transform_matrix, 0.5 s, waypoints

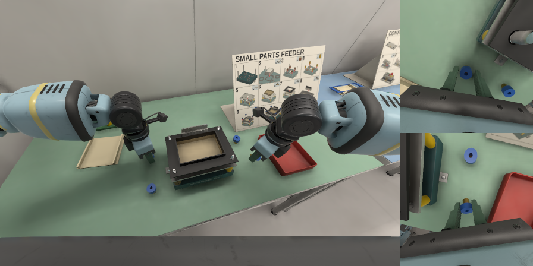R 434 -191 931, 13 12 -98, 65 -76 -1, 25. L 449 180 910, 1 0 -100, -87 -49 -1, 36. Base. Head 0 49. Camera 179 0 1337, 66 0 -75, 0 -100 0
right matrix: 0.745 0.654 0.130 0.434 0.643 -0.756 0.122 -0.191 0.179 -0.007 -0.984 0.931; gripper: 0.025
left matrix: 0.487 -0.873 0.014 0.449 -0.873 -0.487 0.005 0.180 0.002 -0.014 -1.000 0.910; gripper: 0.036
base: 0.000 0.000 0.000
head: -0.001 0.849

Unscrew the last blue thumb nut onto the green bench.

right matrix: 0.931 -0.245 -0.271 0.424 -0.232 -0.969 0.080 -0.185 -0.282 -0.012 -0.959 0.932; gripper: 0.000
left matrix: 0.487 -0.873 0.014 0.449 -0.874 -0.487 0.005 0.180 0.003 -0.015 -1.000 0.910
